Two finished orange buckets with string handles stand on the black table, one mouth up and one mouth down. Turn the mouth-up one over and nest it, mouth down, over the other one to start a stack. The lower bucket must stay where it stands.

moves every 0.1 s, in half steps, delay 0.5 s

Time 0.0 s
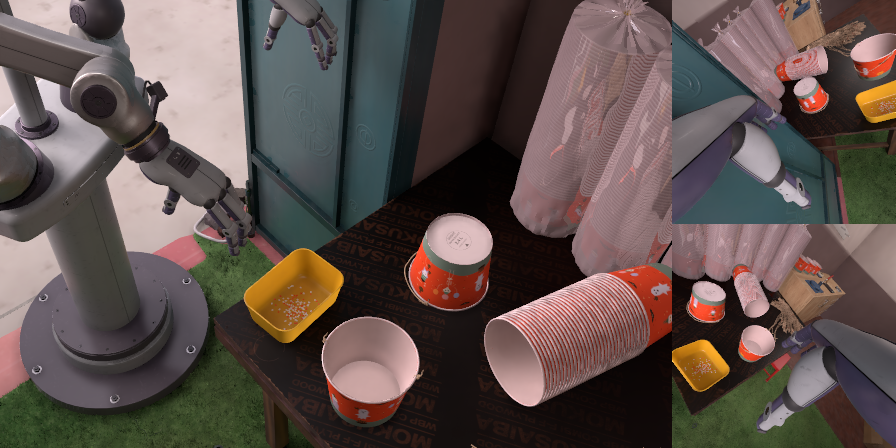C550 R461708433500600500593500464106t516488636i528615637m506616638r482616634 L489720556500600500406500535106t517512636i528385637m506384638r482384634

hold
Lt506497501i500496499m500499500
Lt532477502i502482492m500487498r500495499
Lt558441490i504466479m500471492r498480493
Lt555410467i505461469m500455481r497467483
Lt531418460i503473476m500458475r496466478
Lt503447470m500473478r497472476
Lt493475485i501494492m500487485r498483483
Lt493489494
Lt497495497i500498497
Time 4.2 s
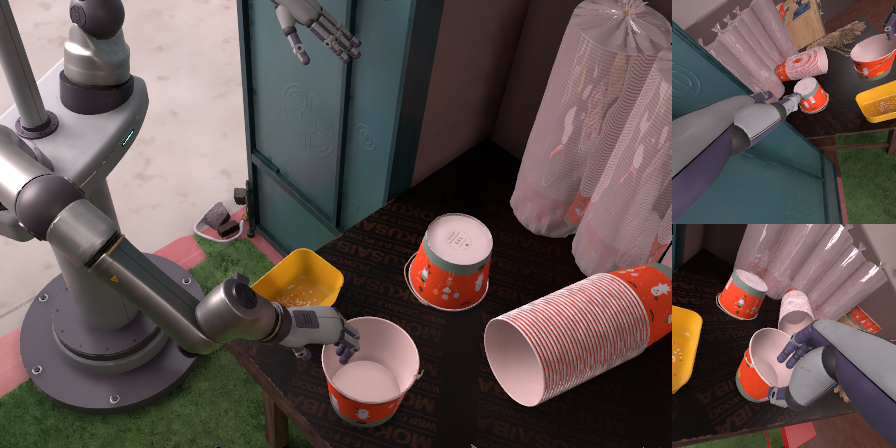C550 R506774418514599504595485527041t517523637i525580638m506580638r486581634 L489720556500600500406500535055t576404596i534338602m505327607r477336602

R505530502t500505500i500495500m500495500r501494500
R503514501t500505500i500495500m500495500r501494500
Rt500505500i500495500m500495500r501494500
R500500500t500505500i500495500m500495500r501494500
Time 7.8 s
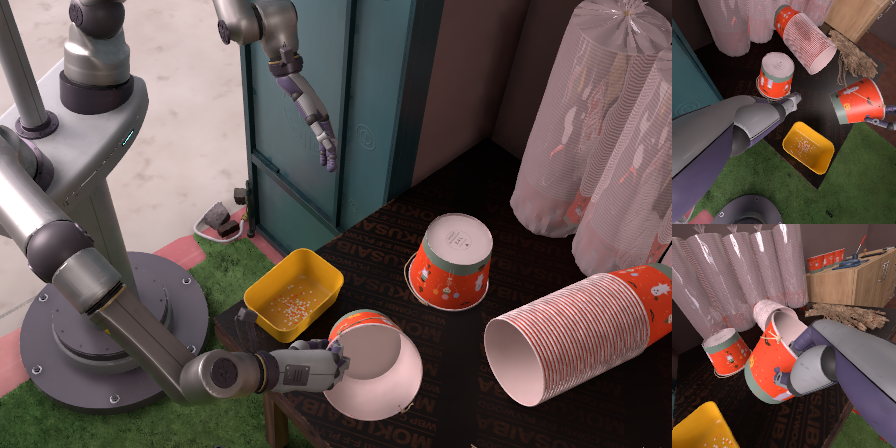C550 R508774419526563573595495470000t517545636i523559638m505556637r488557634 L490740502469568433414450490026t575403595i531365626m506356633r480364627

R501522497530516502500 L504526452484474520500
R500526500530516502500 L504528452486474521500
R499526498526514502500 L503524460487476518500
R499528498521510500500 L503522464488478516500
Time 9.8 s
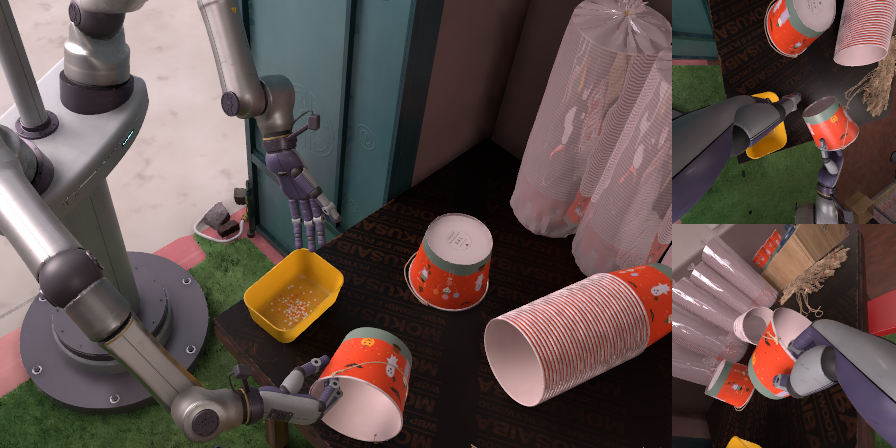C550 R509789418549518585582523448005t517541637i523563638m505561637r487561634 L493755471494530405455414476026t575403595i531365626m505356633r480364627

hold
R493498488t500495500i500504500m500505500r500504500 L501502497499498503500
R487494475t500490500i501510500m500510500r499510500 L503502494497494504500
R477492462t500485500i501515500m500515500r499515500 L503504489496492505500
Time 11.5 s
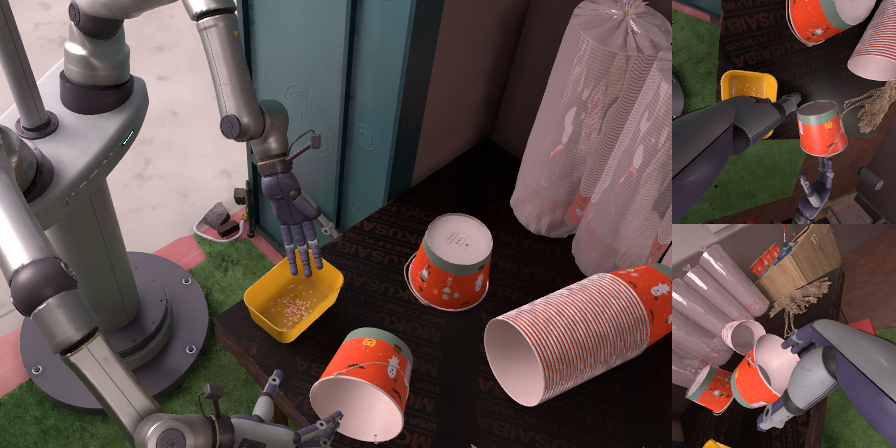C550 R500781398549535579580516443106t516489636i528612638m506616638r482615634 L496759460517515403477405481026t575403595i531365626m505356633r480364627

R527474524465500510500 L506520469484474513500
R530476527463500511500 L507522467484474513500
R534482529465500512500 L507522467486476512500
R536484533465500515500 L506524465487476514500
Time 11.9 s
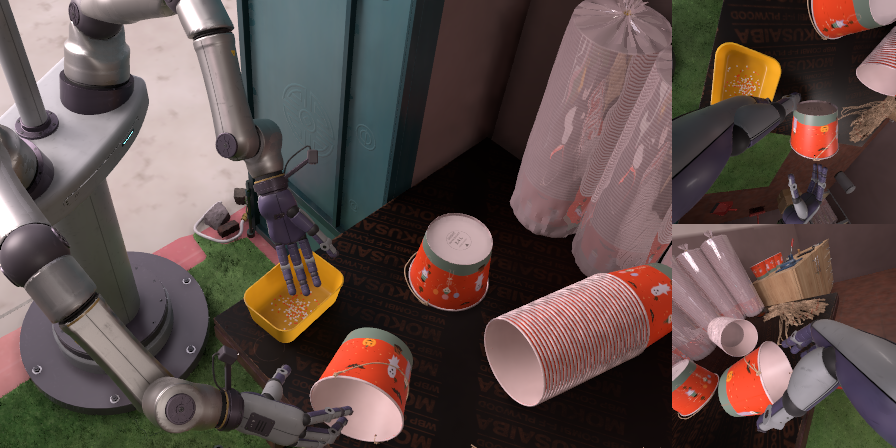C550 R504776398549558566579504438106t516488635i528615637m505616638r482616634 L498763454533508406490401488026t575403595i531365626m506356633r480364627

R535488531465498515500 L509524466487478514500
R536490533465496515500 L511524465487478514500
R538498532467496515500 L511524467489478513500
R539502534468496517500 L511526467491480512500
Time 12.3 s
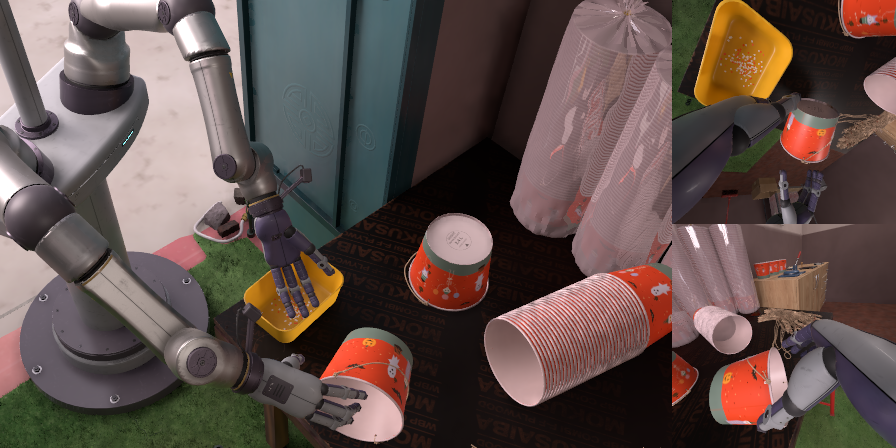C550 R509771403544576547578493438106t516488635i528615637m505616638r482616634 L500767447549501413500400499026t575403595i531365626m505356633r480364627

R537506530467494518500 L513526466491482512500
R534510529469492519500 L511524467491484514500
R530516530472490520500 L513526470493486513500
R528518530473490521500 L513526473492488511500
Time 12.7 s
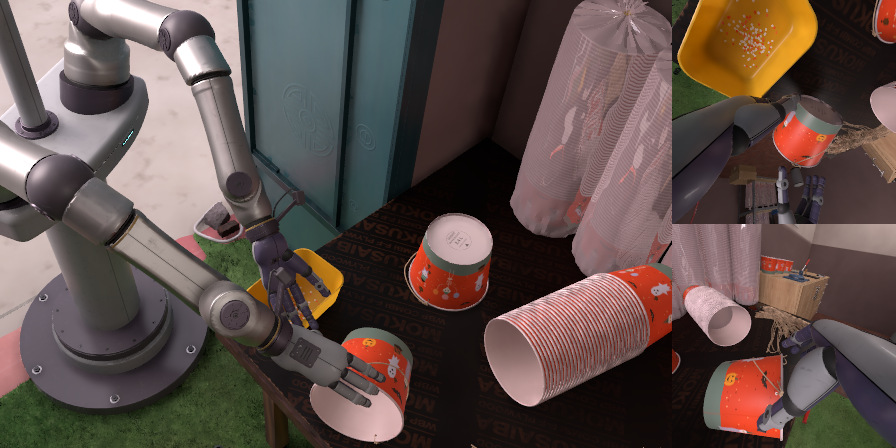C550 R517769408535590526581486443106t516488635i528615637m505616638r482616634 L503772440564497423509401511026t575403595i531365626m505356633r480364627

R525518525475492518500 L512524475494492510500
R521516523479494516500 L512520480494494510500
R516514517482494512500 L509518484496494509500
R512512514487494509500 L505514488498496505500
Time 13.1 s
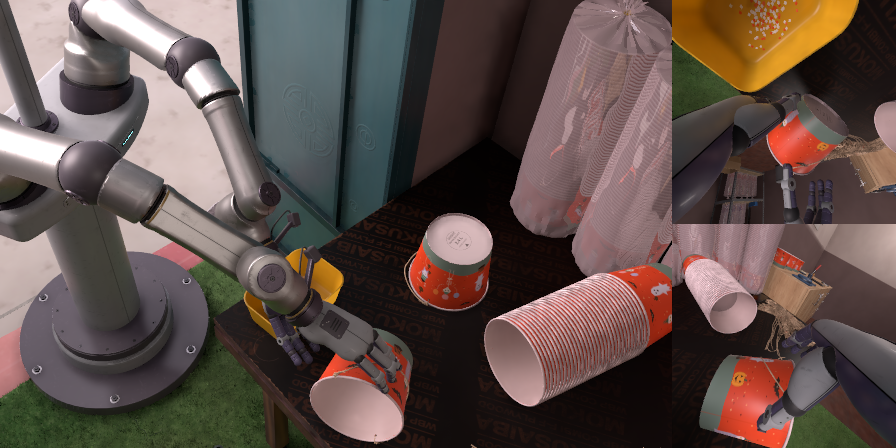C550 R524772414522597506585484451106t516488635i528615637m506616638r482616634 L506777433575499433516403520026t575403595i531365626m505356633r480364627

R506506506491498505500 L504508495499500503500
hold
hold
hold
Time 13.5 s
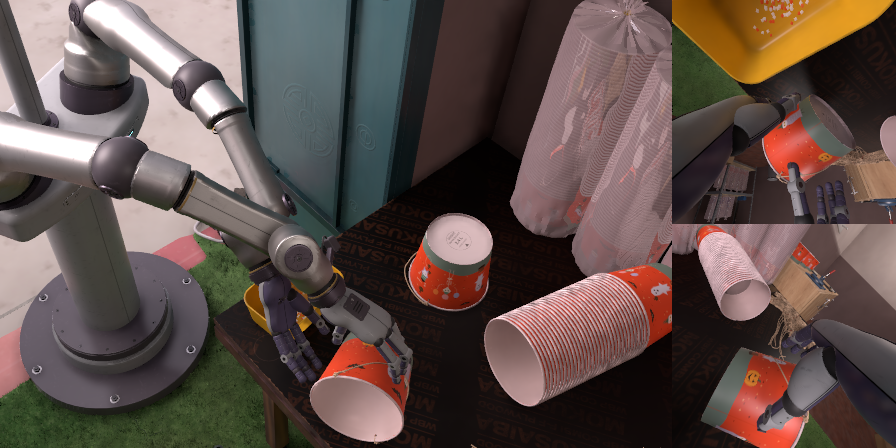C550 R528775419509599490590488458106t516488635i528615637m505616638r482616634 L509782428579502439522406525026t575403595i531365626m505356633r480364627

hold
hold
hold
hold
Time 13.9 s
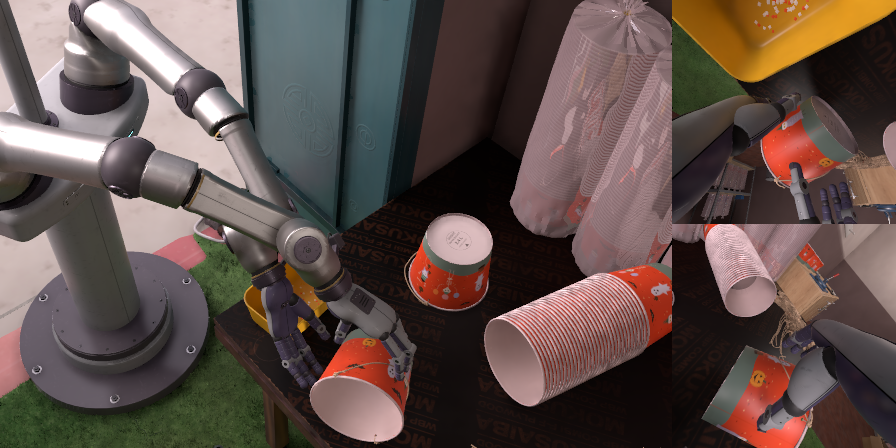C550 R529777420506599484591488460106t516488635i528615637m506616638r482616634 L510784427580503440523406526026t575403595i531365626m505356633r480364627

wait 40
R502506504496498502500 L504506500
R504514507494498506500 L509514500502500499500
R506520511490498507500 L516524500501500497500
R507524512489496508500 L522526502500500496500
R505526513487496509500 L526528506498500492500
R502528512487498509500 L530526509497502490500
R501526511488498507500 L524524507496502488500
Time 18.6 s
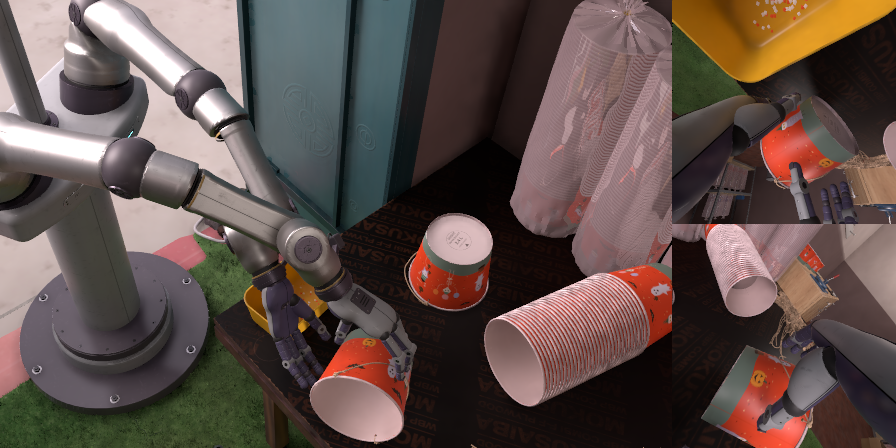C550 R529777420505598483592489461106t516488635i528615637m505616638r482616634 L510784427580503440523406526026t575403595i531365626m506356633r480364627

R501522511489498506500 L520520507496502488500
R496518509 L513508502498500492500
R494512506 L510498501
R493508499 L505494497
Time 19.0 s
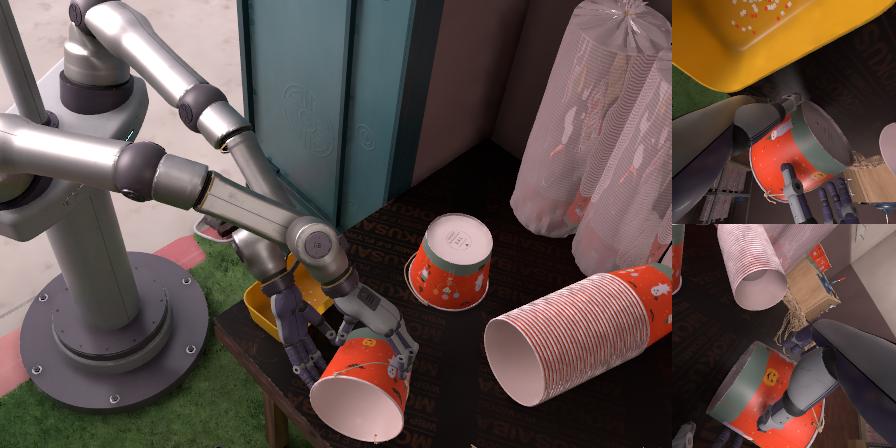C550 R529782423499597474593491464106t516488635i528615637m505616638r482616634 L515790428579499439519405526026t575403595i531365626m506356633r480364627

R496506500 L504496500
R496506500 Li500501500
hold
Lr500501501
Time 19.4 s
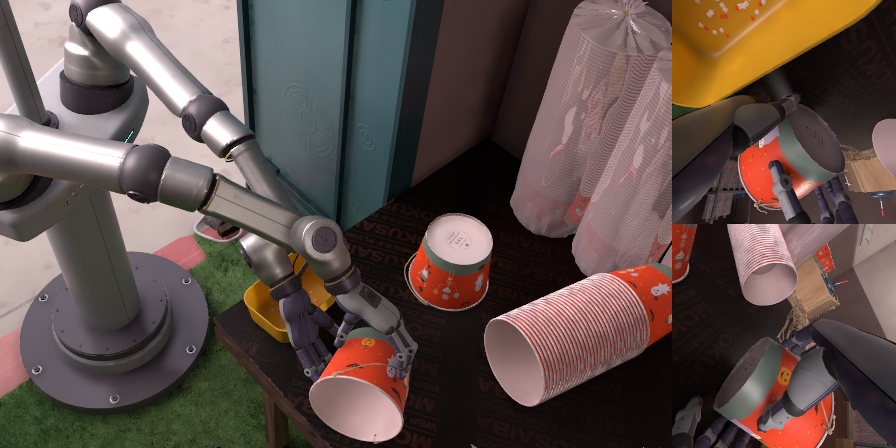C550 R529787424496595469594492466106t516488635i528615637m506616638r482616634 L519792429579493439513405528026t575403595i531365626m506356633r480364627

Rm500497500
Rm500497501 L502498499i500502501m500500501
R496506500 L504496500r500502501
R494508501i500498500m500497501 L506496499
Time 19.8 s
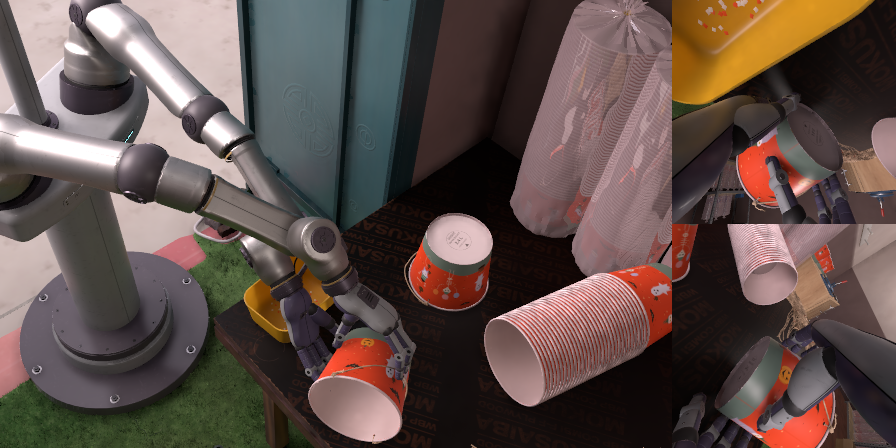C550 R529787425497595469594492466106t516488635i528616637m505617637r482616634 L519792429579493439513405527027t575403595i531364626m505356633r480363627

Ri500498501 L506496499
R494506501m500496501 Li500503502m500502501
Rm500495501r500499500
Ri500497501 Lr500503501
Li500503502
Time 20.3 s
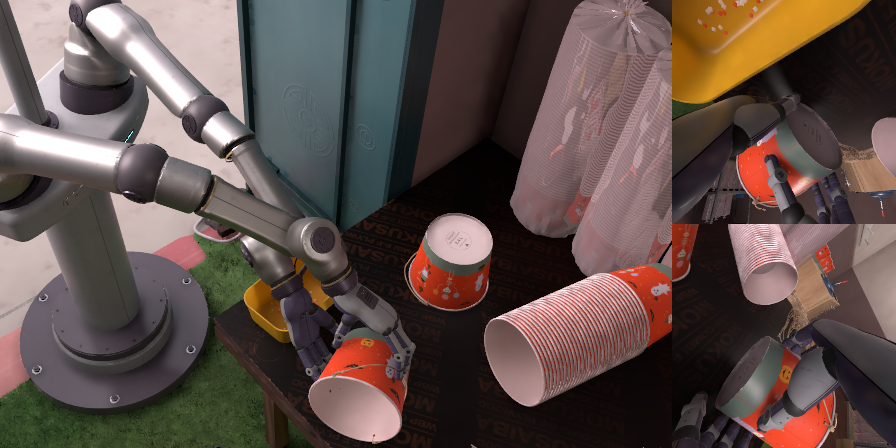C550 R528787425497595469594492466106t516488635i529616637m505618638r482616634 L520792429579494439513405527028t575403595i531364625m506355633r480363627

Ri500497501m500495501 Li500504502
Rm500495501 Lr500503502
Ri500497501m500494501 Lm500502500
R497504499 Li500503502
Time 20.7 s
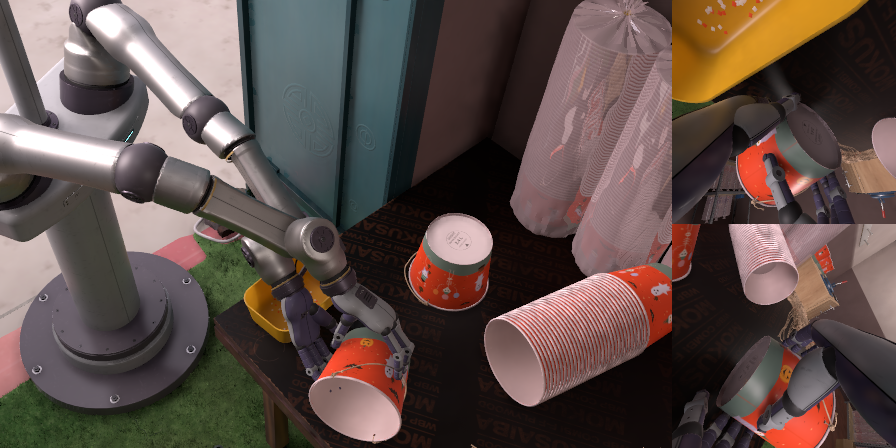C550 R528788425497595469594492466106t516488635i528616637m505617638r482616634 L520792429579494439514405527027t575403595i531364625m505356634r480364627

Ri500497501
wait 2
Li500504502
Lm500500501
hold
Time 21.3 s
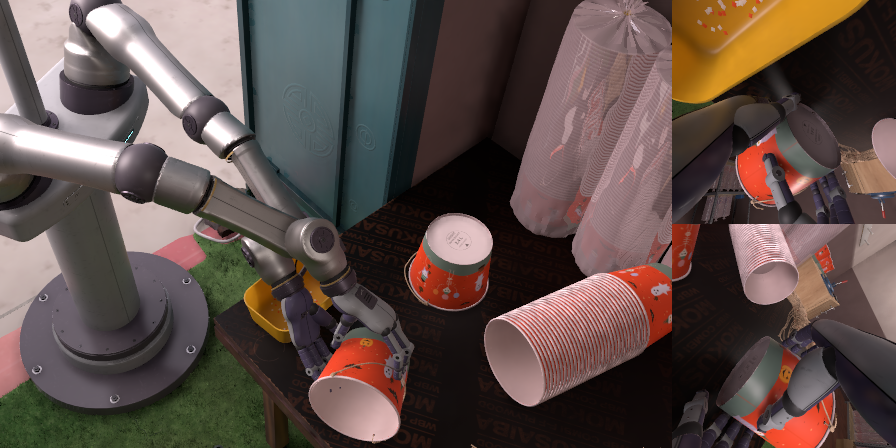C550 R528788425497595469594492466106t516488635i528615637m506616638r482616634 L520792429579494439514405527026t575403595i531365626m505356633r480364627

hold
Rm500495500
hold
Lr500502502
hold
Rm500496501
hold
Rm500497501
Li500503502
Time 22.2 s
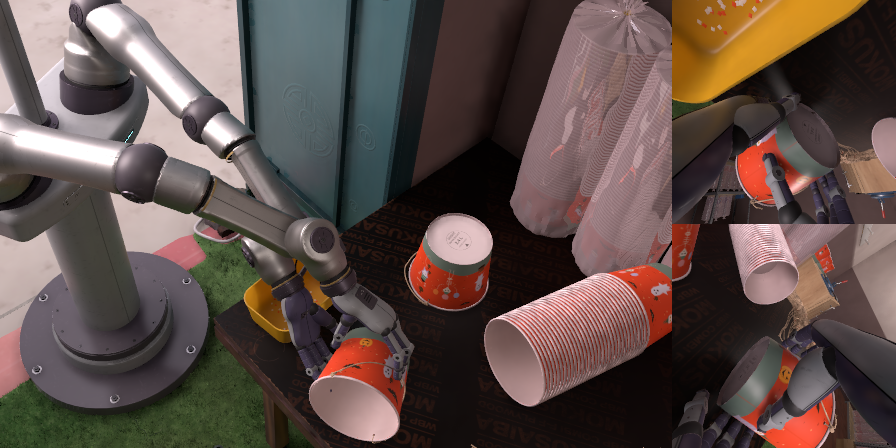C550 R528788425497595469594492466106t516488635i528614637m505615638r482616634 L520792429579494439514405527026t575403595i531365626m505356634r480364627

Lr500503501
Ri500499500
Lr500502500
Li500503502
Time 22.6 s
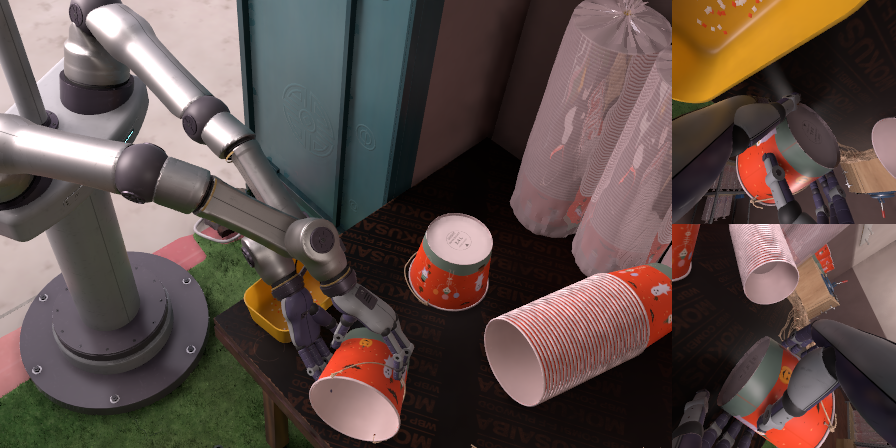C550 R528788425497595469594492466106t516488635i528614637m506615638r482616634 L520792429579494439514405527026t575403595i531365626m506356634r480364628

hold
hold
hold
Ri500497500
Ri500496501 Lm500500499
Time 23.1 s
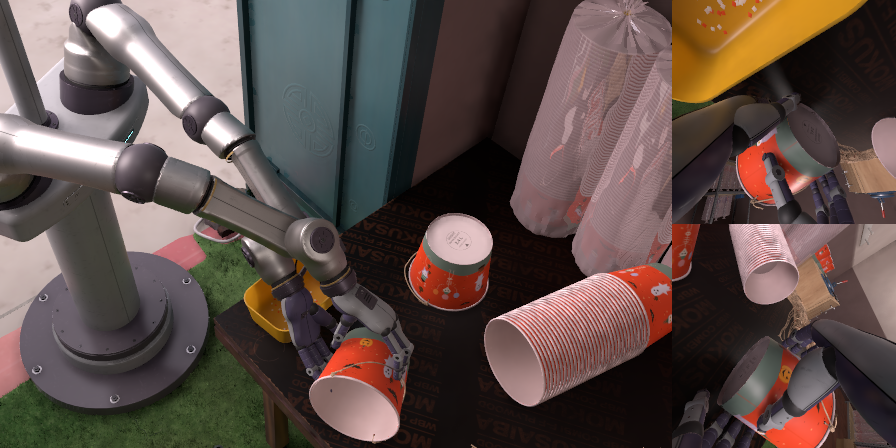C550 R528788425497595469594492466106t516488635i528615637m505616638r482616634 L520792429579494439514405527026t575403595i531365626m505356634r480365628

Ri499494501
Ri499493502
Ri499492502 Lr500502502
Ri499491502m500498500 Lm500500501
Ri499490503
Ri499489503m500499500
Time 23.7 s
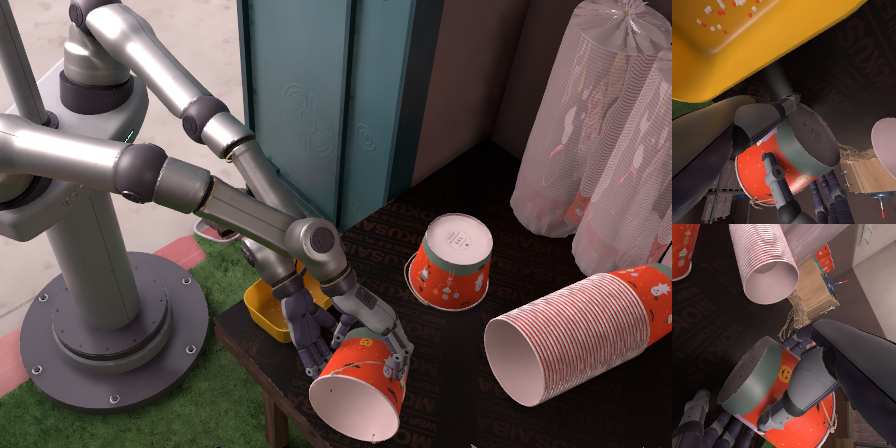C550 R528788425497595469594492466106t516488635i528614637m506615638r482616634 L520792429579494439514405527026t575403595i531365626m506356633r480364627

Ri499489503
Rm500501500
Rm500502500
hold
